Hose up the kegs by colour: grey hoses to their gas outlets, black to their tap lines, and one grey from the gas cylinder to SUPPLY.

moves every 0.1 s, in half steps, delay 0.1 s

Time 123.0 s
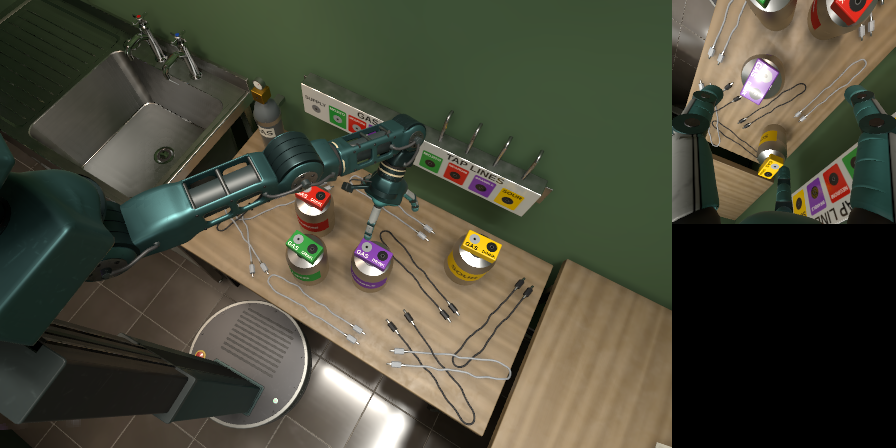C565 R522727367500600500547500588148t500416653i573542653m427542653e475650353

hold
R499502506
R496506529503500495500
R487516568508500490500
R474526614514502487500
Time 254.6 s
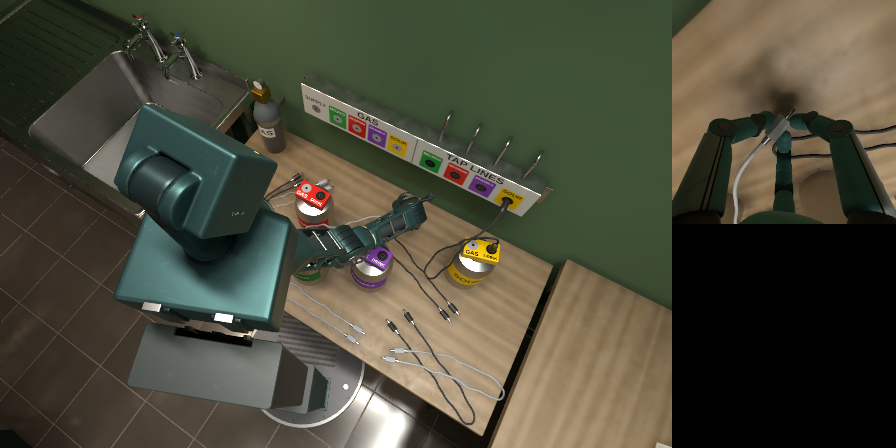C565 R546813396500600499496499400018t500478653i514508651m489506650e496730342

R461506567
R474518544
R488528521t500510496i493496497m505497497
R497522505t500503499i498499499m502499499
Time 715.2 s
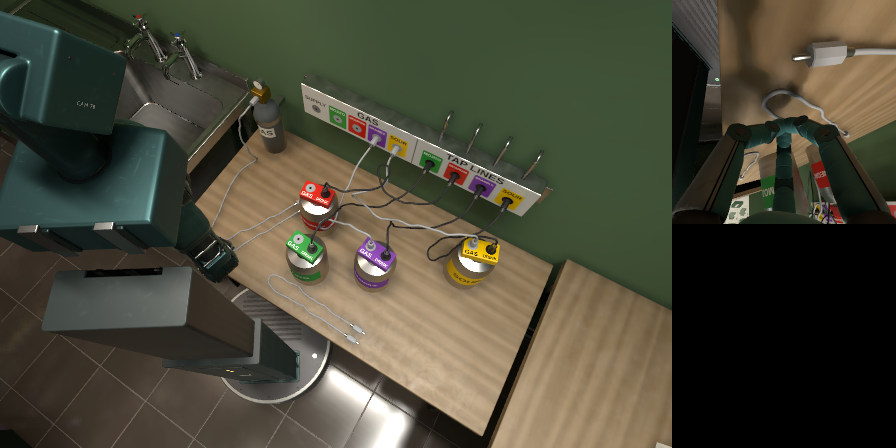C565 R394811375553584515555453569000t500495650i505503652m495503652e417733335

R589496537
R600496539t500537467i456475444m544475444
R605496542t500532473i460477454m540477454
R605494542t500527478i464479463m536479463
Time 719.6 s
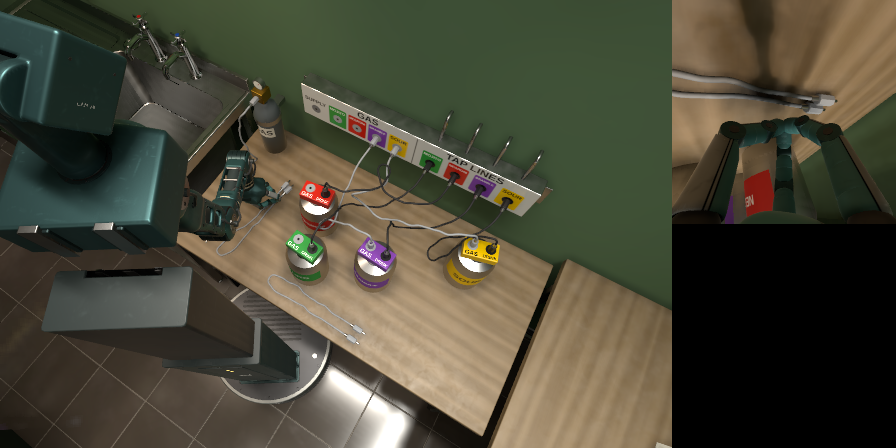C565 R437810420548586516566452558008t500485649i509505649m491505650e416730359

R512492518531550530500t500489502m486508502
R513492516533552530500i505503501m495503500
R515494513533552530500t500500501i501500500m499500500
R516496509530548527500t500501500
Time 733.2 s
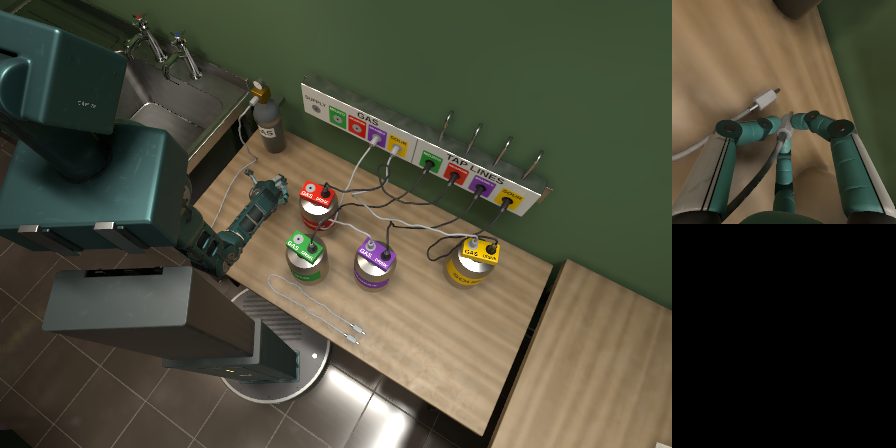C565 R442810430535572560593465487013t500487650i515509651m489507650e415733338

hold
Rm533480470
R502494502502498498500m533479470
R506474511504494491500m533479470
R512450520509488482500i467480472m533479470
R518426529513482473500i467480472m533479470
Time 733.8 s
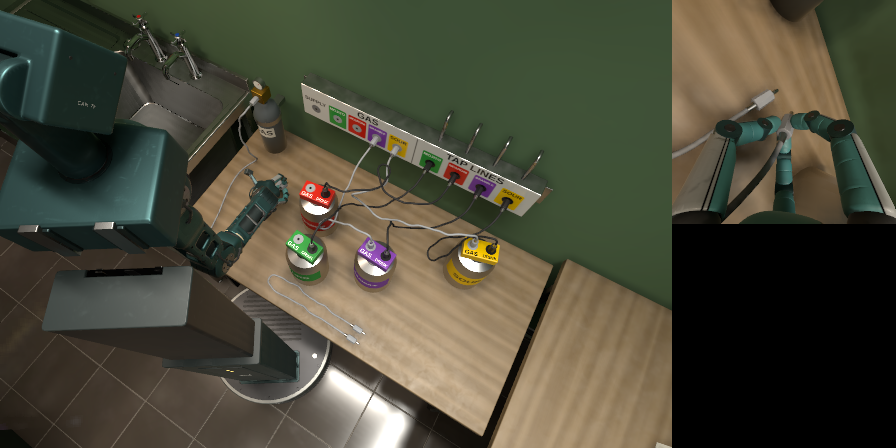C565 R442808430536570562592463488013t500487650i515509651m489507650e414733338

R521410530515480466500i467480472m533479470
R523400530517482464500i467480472m533479470
R524400526517484462500i467480472m533479470
R529400523515484462500t500530478i464478467m535477465
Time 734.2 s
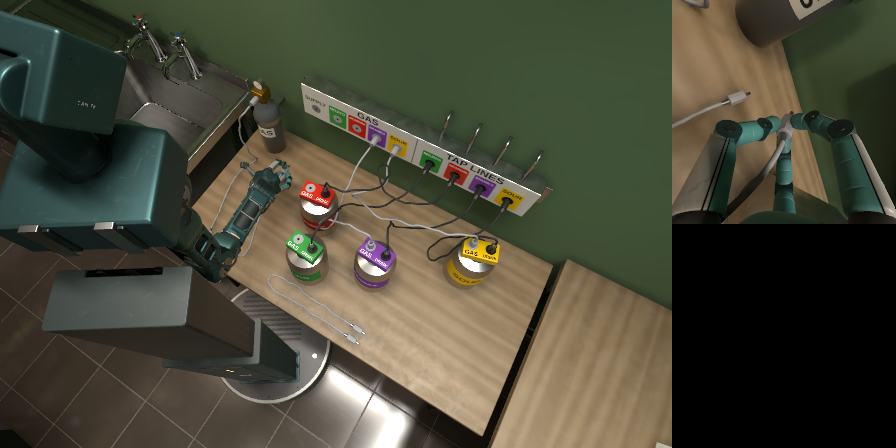C565 R446790437541555573583445495013t500487650i515509651m489507650e413733334

R535402519511488463500t500533475i460476461m539476459
R542404518509492463500t500536470i457474454m541474452
R549406519508494462500t500537470i457474453m542474451
R556410515506498462500t500536470i457474453m542474451
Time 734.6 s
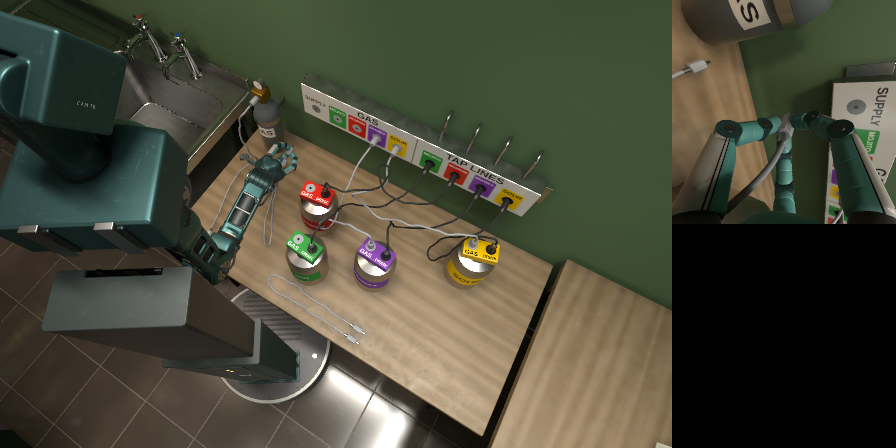C565 R455767442546534582564423496012t500488649i515509651m489506650e412733334

R564414511503500463500i457474453m541474451
R570420504499504464500t500534474i459475459m539475457
R577428496497508464500t500529479i463478467m535477465
R582446489493512467500t500526483i467480473m532479471
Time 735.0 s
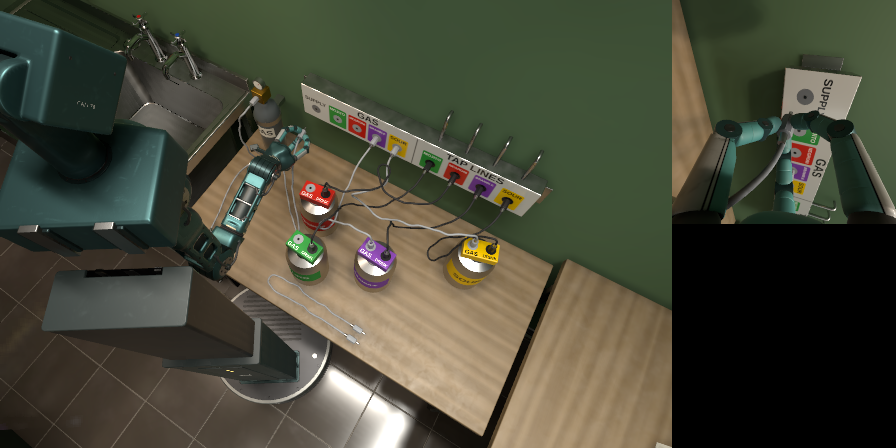C565 R466751443553521582544410495012t500488649i515509651m489506650e414733337

R584464481490512471500i467479472m532479470
R580490473485514479500t500528482i466479471m533478469
R576512470485514485500t500527482i467479472m532478470
R570522471485514489500t500528481i466479471m533478469
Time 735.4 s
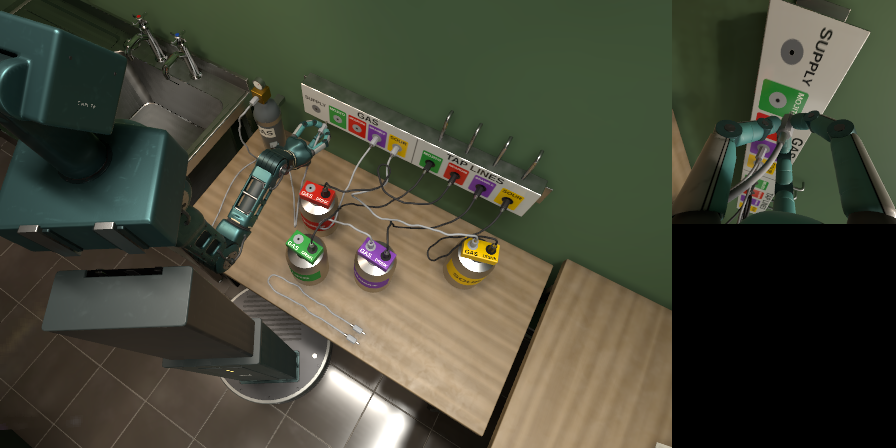C565 R484743440563515576524403499012t500487650i515509651m489506650e417733342

R562522473486512491500t500527481i467479472m532478470
R547518480491510494500t500528480i465478470m533478468
R534514487493506497500t500527482i465480471m534481470
R521510492
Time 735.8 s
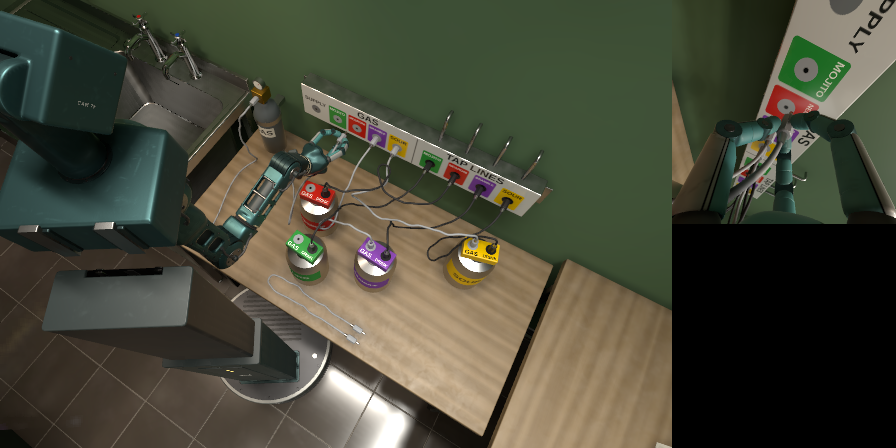C565 R497748434570517569517402506012t500487650i515509651m489506650e420733345

R511506496
hold
hold
R500500500
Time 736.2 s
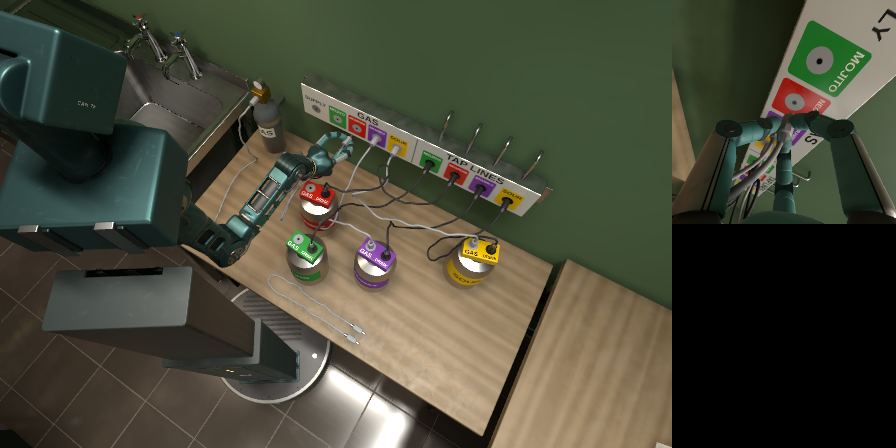C565 R500749433571518569518402507012t500487650i515509651m489506650e420733345

hold
hold
R500500500500500498500
R500500502
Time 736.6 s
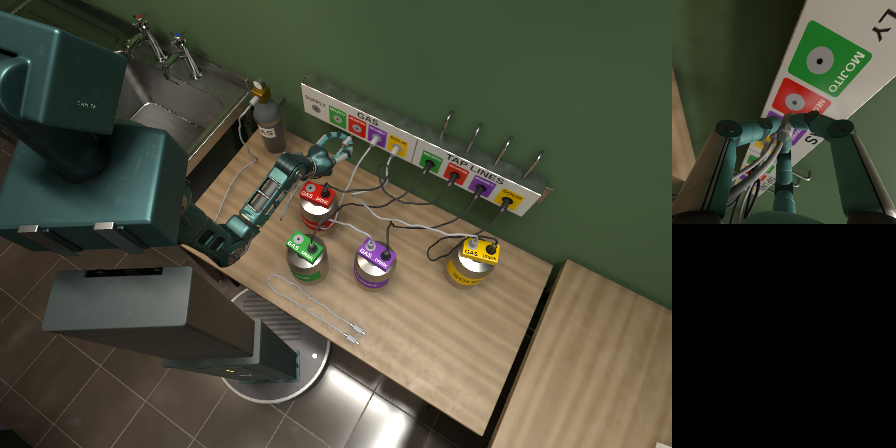C565 R500749433571518569518402507012t500487650i515509651m489506650e420733345

R507500513500498500500
R515500525500496502500
R518500527
R512502518
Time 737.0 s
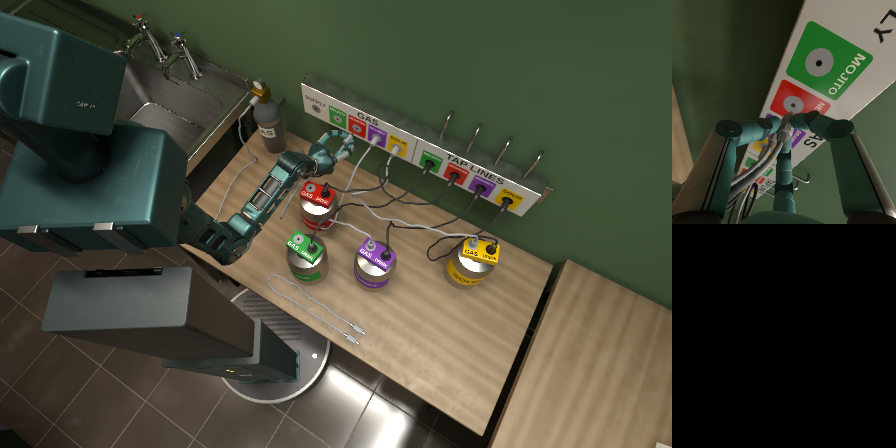C565 R501749436570518569517402508012t500487650i515509651m489506650e422732347

R508502511
R506500509
R506498509
R504498511
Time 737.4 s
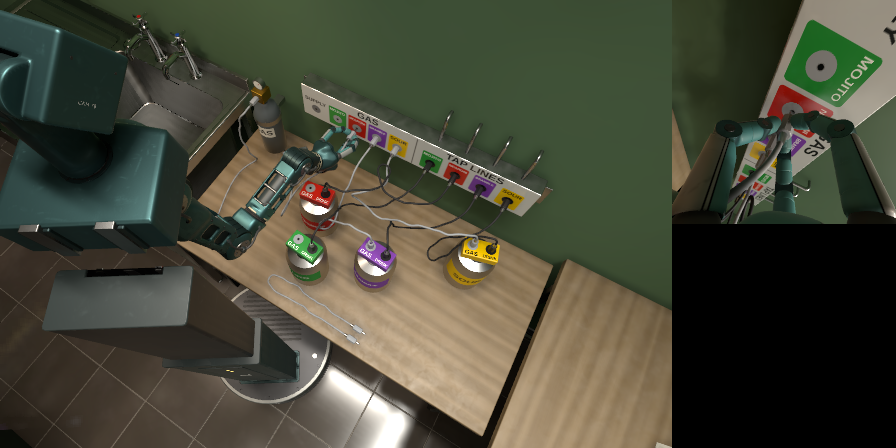C565 R503750439569518570518402508012t500487650i515509651m489506650e424732350

R506500511
R506500509t500529480i463479468m536480467
R504500507t500532476i460477462m539478461
Rt500535472i457475455m541476454
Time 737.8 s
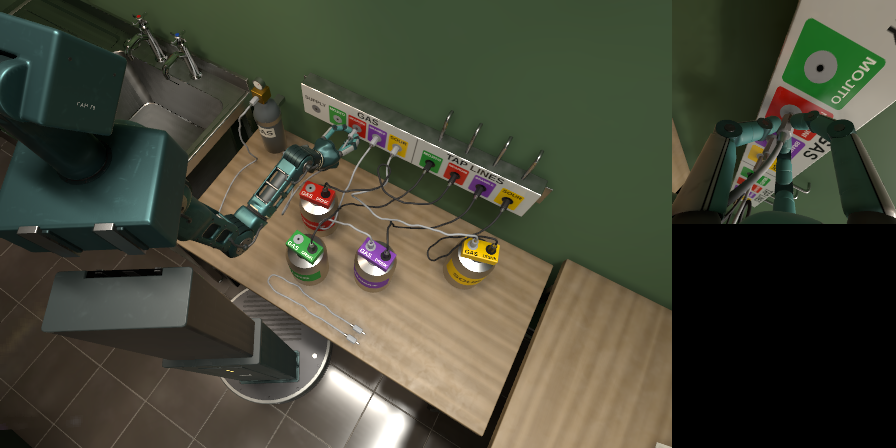C565 R504749440570518570518402508012t500487650i515509651m489506650e425731351

Rt500537470i456475452m543475451
hold
hold
R506500509
R509500513
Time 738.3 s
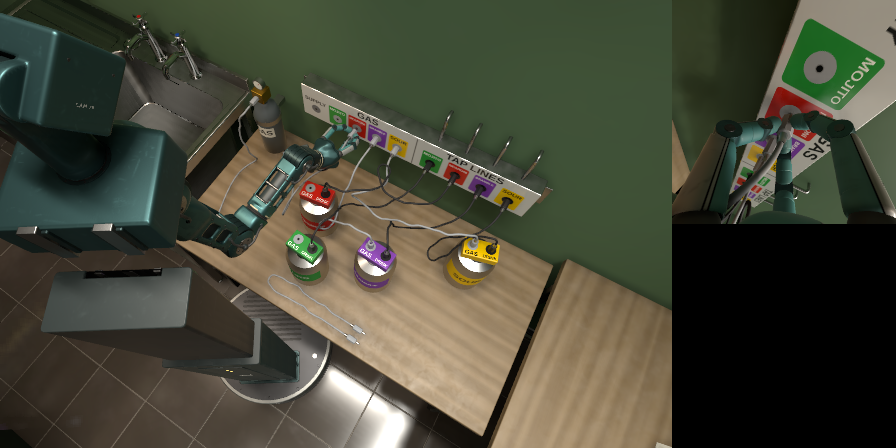C565 R504749440570518570518402508012t500488650i515509650m489506650e426731351

R510500516
R510500516
R506502511
R503500505
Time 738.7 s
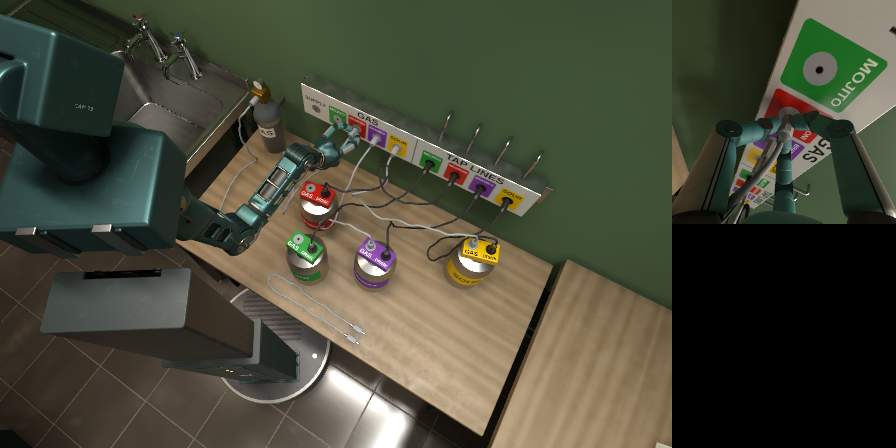C565 R505749441570518569518402508012t500488650i515509650m489506650e426731353

hold
hold
R503500504t500535472i457475455m541476455
R500500502t500531478i461478464m537478464
R500500502504494497500t500526483i466480472m533481472
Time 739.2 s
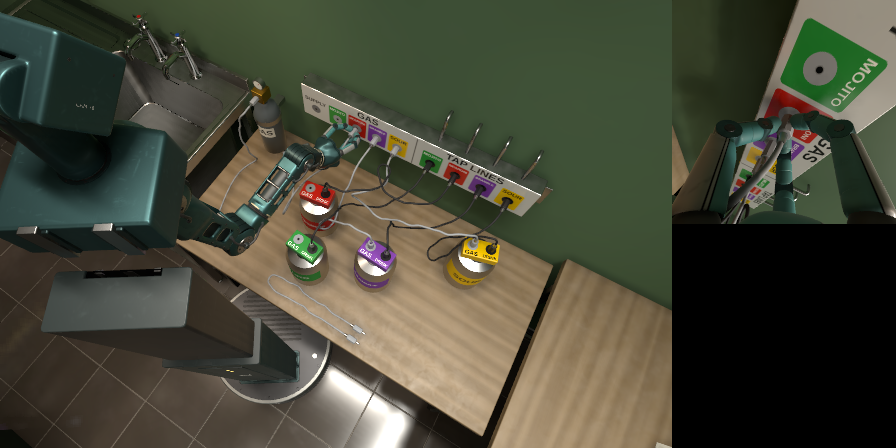C565 R505749441570518570518402508012t500488650i515509651m489506650e426731352

R500500500507490494500t500521487i472484479m527484479
R498500498509488494500t500516492i478487486m521488486
R498500498507488494500t500510496i485491492m514492492
R496498499505492497500t500507497i490494495m510494495
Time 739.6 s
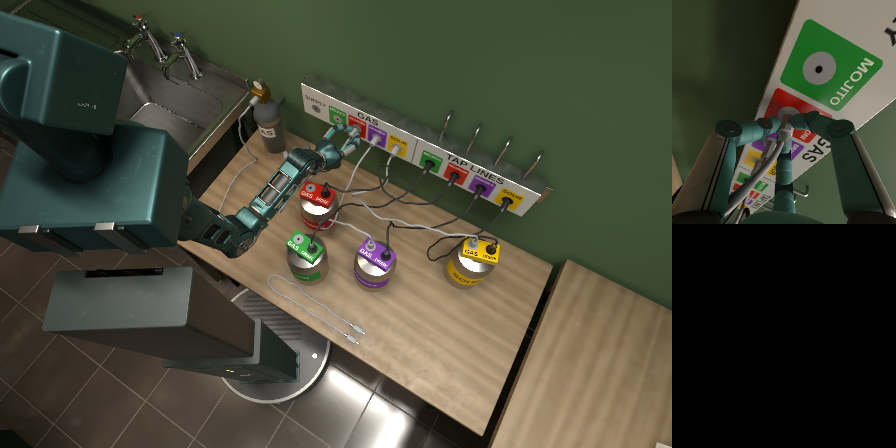C565 R505749441566514574515401505013t500487650i515509651m489506650e425731350

R496498501t500506498i491495496m508495496
Ri492496496m507496496
Rt500506498i493496497m507496497
Rt500505498i494496497
Rt500509495i489494494m511493494
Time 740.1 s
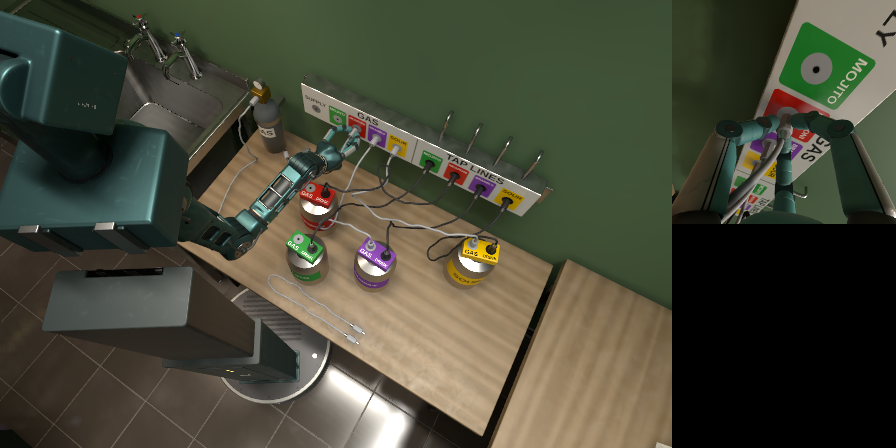C565 R504749441564511576514401503014t500485652i515509651m488507651e425732349

Rt500523487i473484481m527484480
Rt500535473i459477460m540477459
Rt500539467i456475451m544475449
Rt500539467
Ri456475451
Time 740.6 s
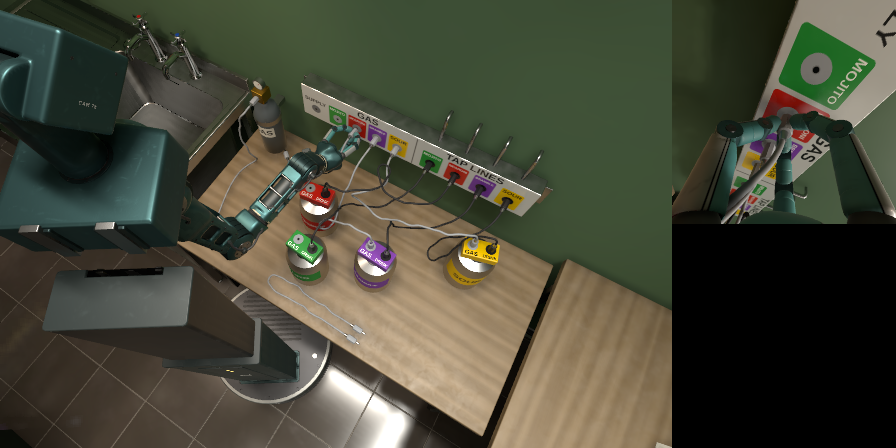C565 R504749441564511576513401503011t500487651i514508651m489506650e425732350

Rt500538468
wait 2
R501500506
R504500509
R508498517
R513498524
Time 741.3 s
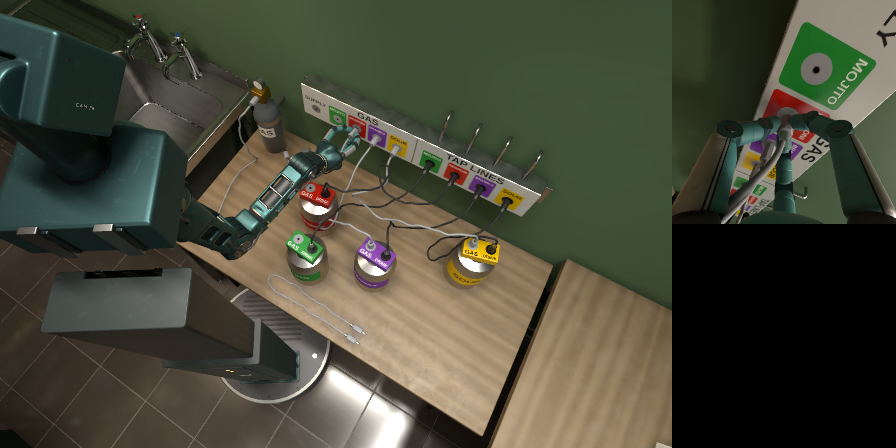C565 R505749441564511576513401503011t500487650i514508650m489506650e425731350

R516500529
R519500533
R521498534
R522498536
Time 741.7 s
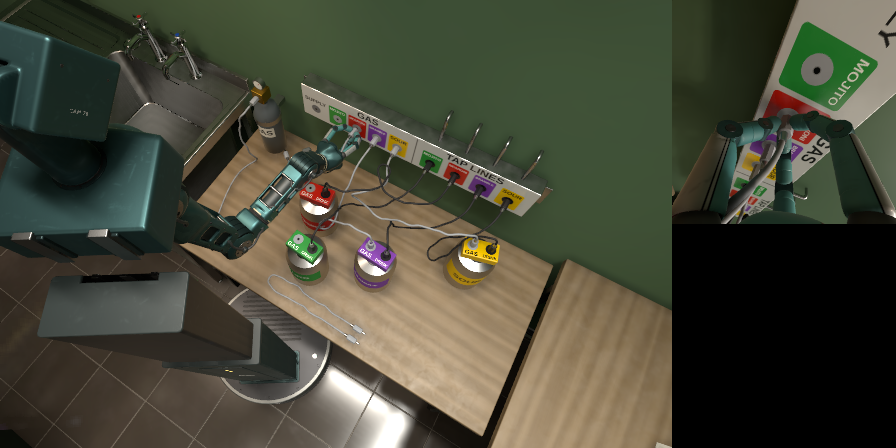C565 R505749442564511576514401503011t500488650i514508650m489506649e427731351

hold
hold
Ri456475454m543475451
hold
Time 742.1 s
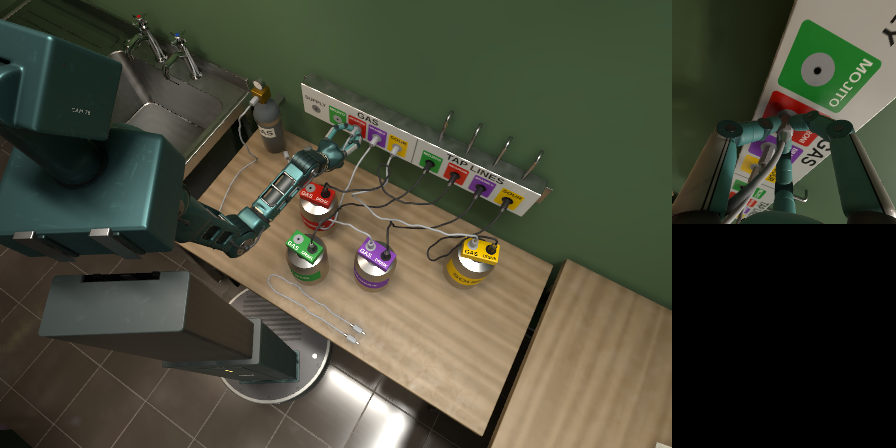C565 R506749443564511576514401503011t500488650i514508650m489506649e427731352

hold
hold
R510498520
R505498513
R499498506
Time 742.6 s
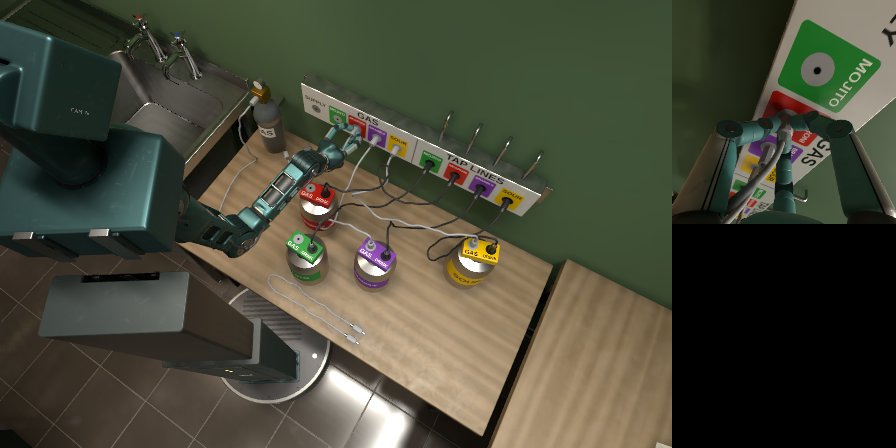C565 R506749443564511576514401503011t500487650i514508650m489506650e427731352

R496498503
R494498499
R493498495
hold
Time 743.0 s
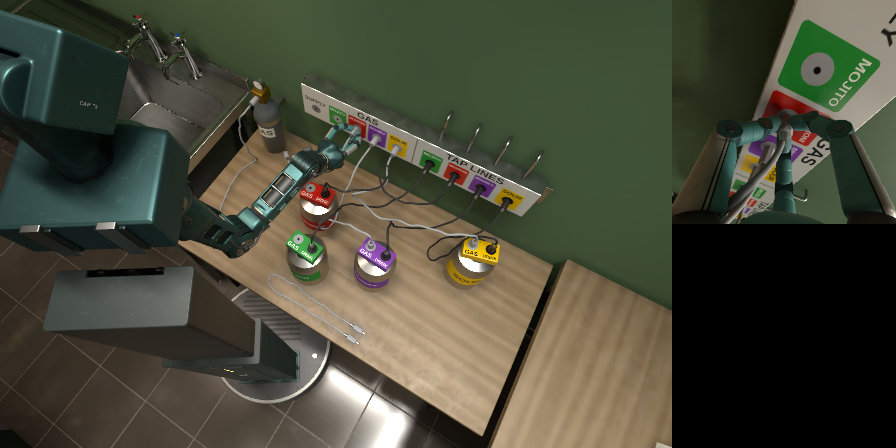C565 R505749442564511576514401503011t500487650i514508650m489506650e426731351

hold
R491498496
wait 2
R494498499t500535473i459476459m540477457
R496498503t500518488i475485481m524486481
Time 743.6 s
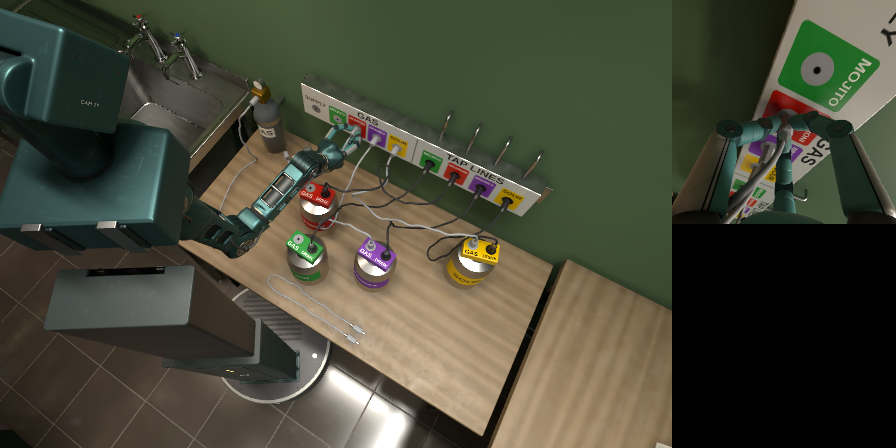C565 R505749442564511576513401503011t500487650i514508650m489506650e426731350

Rt500494500i499500499m498501499
Rt500486502i509505502m487507502
R498500500t500485502i511506502m486508502
R497502496t500489502m488507502
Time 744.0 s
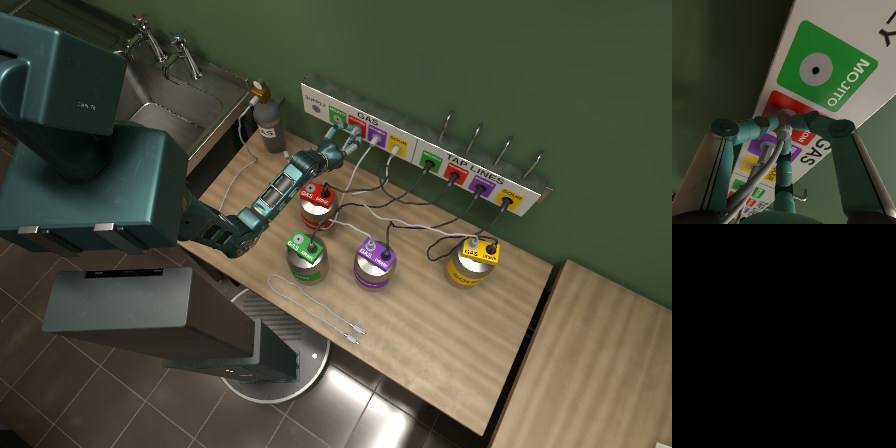C565 R505749443564511576513401503020t500481651i516509650m485509650e426731351

R491500487t500497501i504502501m496502501
R485498477t500501500
R477494470t500502500
R472486471m501499500
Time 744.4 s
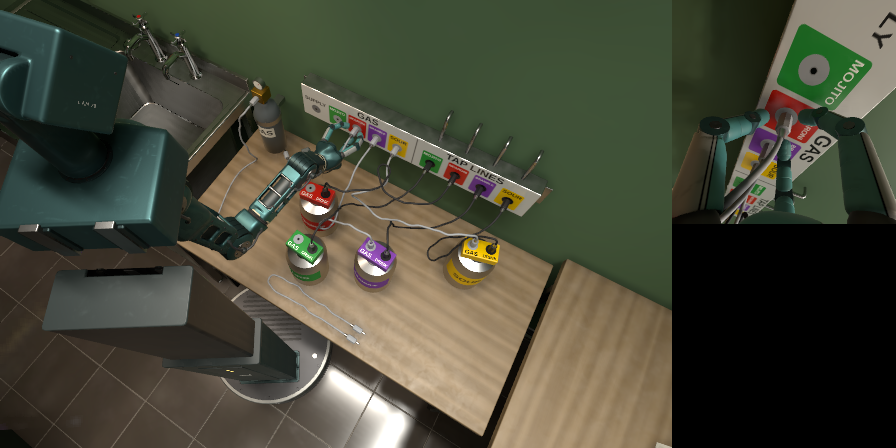C565 R503749440564511576513401503040t500472652i524514652m475514652e423732347

R465472470t500501500i499500500
R462460473
R472446473
R485436477
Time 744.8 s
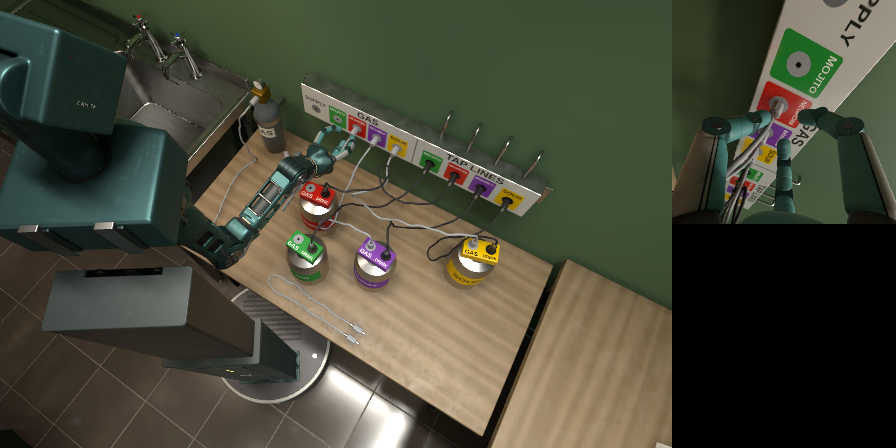C565 R496743434564511576514401503038t500473652i524514652m476514652e418733342

R497424476
R503416477
R506426480
R505444485
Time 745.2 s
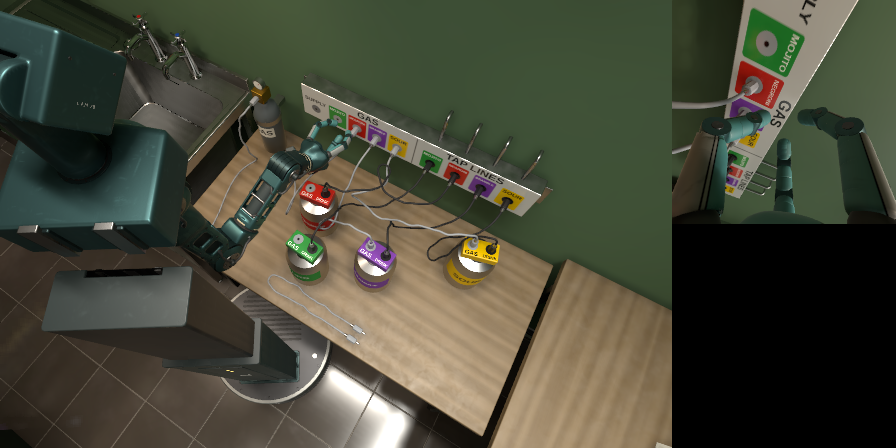C565 R495727429564511576513401503038t500473652i524514652m476514652e420733344

R502470491
hold
hold
hold
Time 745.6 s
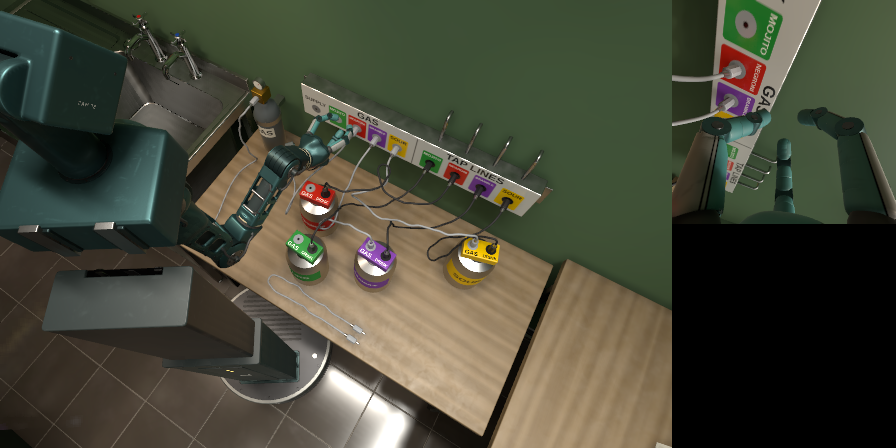C565 R496721427564511576513401503038t500473652i524514652m476514652e421733345

R486518503496502503500t500503500i498499500m502499500
R471536506491504508500t500505500i496498500m504498500
R449560510485506515500t500505500i496498500m504498500
R435576513481506518500t500505500i496498500m504498500
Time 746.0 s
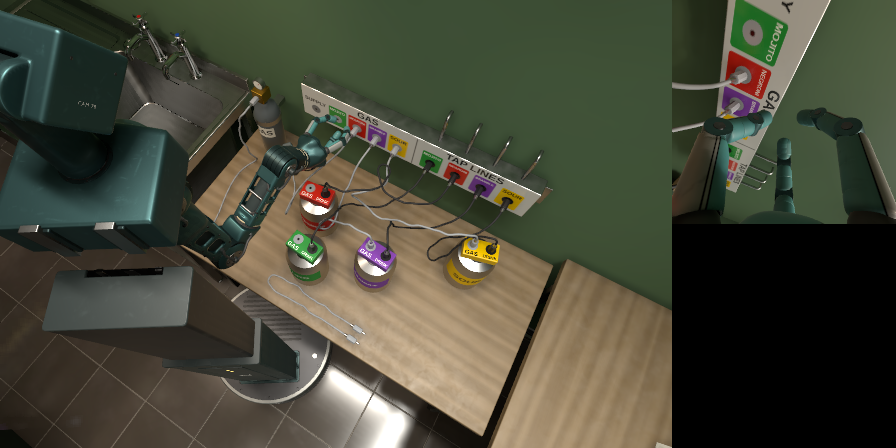C565 R493725428565515575516401506034t500476652i522513652m478513652e420733344

R425588513478508521500t500505500i496498500m504498500
R423592514476508521500t500505500i496498500m504498500
R421594514476508521500t500505500i496498500m504498500
R421594514476510521500t500505500i496498500m504498500
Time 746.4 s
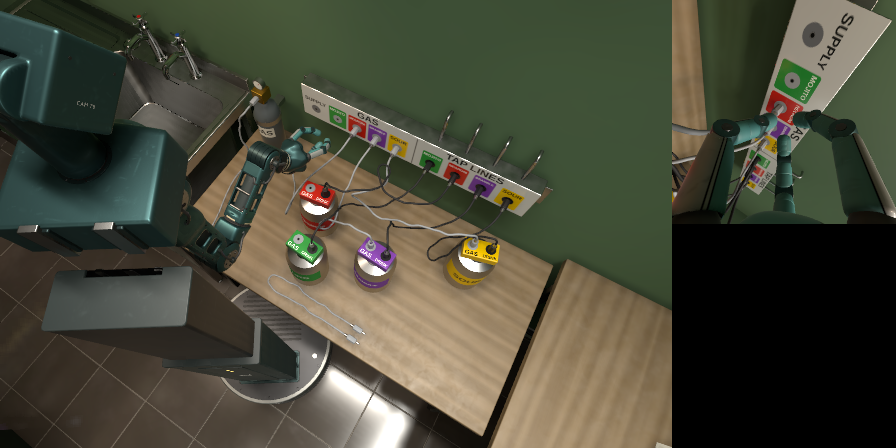C565 R479742430565534568530406519022t500482652i518510652m482510652e417733342

R419594515476510521500t500505500i496498500m504498500
R419592515475510519500t500505500i496498500m504497500
R419594515473510520500t500505500i496497500m504497500
R419592515473510518500t500505500i496497500m505497500
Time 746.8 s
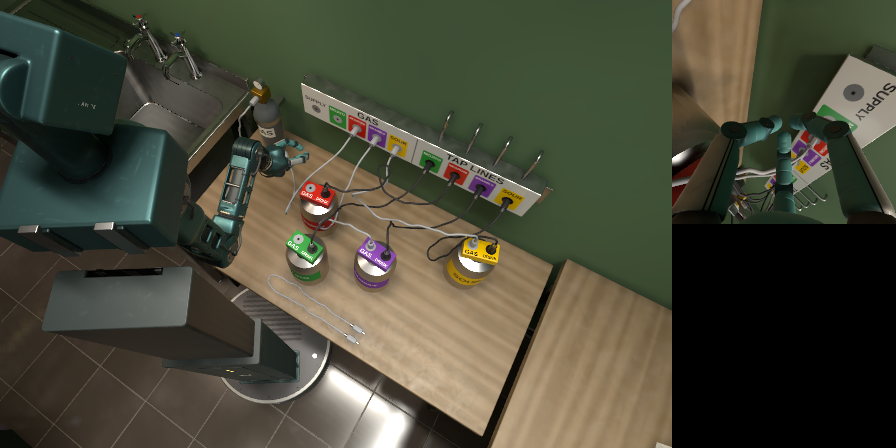C565 R460765433563556553546417533010t500490653i513507653m488507653e416733346

R421590514475510517500t500505500i495497500m505497500
R427586511477508517500i495497500m505497500
R446576507482506514500i495497500m505497500
R471564500487504509500t500503498i497498498m504498498
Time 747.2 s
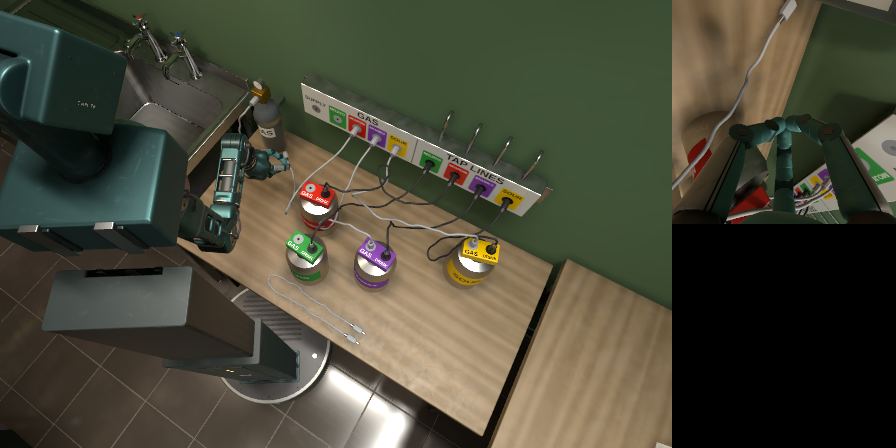C565 R446782435560569539556428542001t500493653i509505653m491505653e416732353

R502558491493502506500t500506497i494496496m506496496
R524556487
R536554484
R534550485
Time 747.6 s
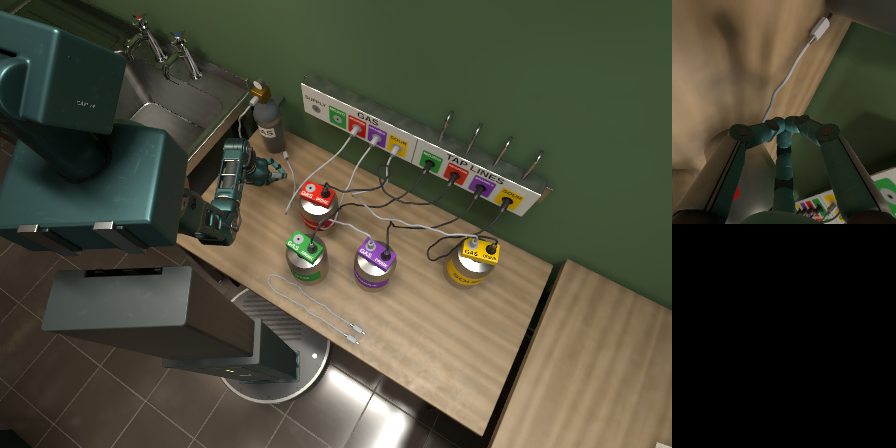C565 R444795433558574534559433545000t500494653i507504653m493504653e416731357

R528542488
R523534491
R515524495
R509514496t500506498
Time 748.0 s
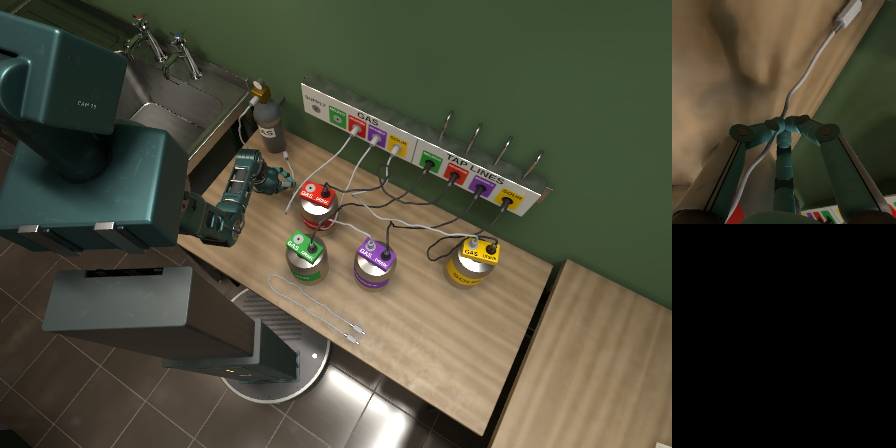C565 R451804431558574534559433545000t500494653i507504653m493504653e417731357

Rt500522487i475486481m525485481
Rt500536472i460477458m540477457
Rt500543459i455474439m546474438
Ri456474440m545474439
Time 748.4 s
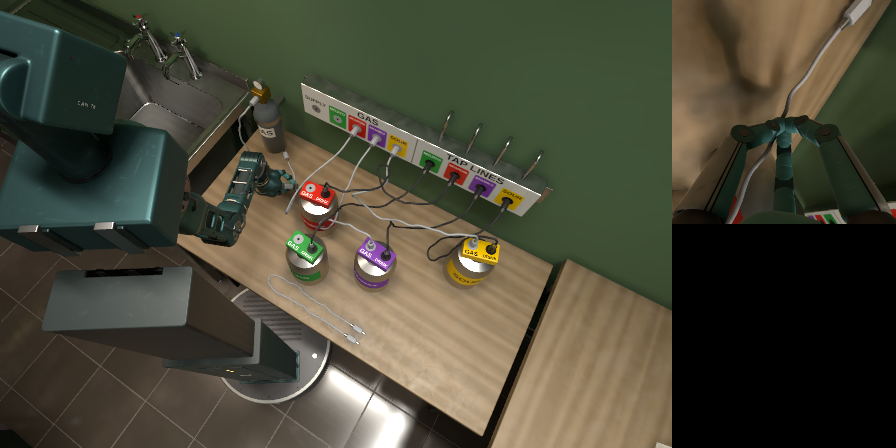C565 R452805430558574534559433545000t500495653i505503652m494503652e418731357

Rt500542460i456475441m544474440
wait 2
R507486515
R516476529
R525482540
R526502536
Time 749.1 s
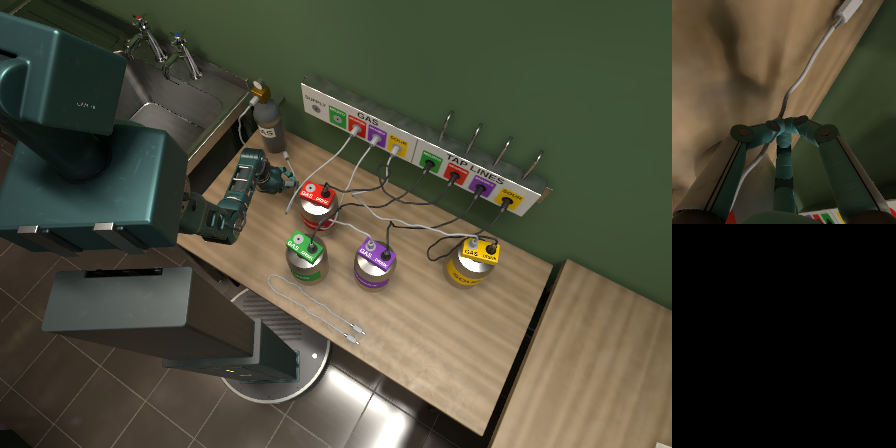C565 R454802434558574534559433545000t500495652i505503651m495503652e419730361

R523520532
R517532525t500539463i458476445m543475444
R508538517t500535469i461478455m539477454
R500540510t500530475i466480464m534480463
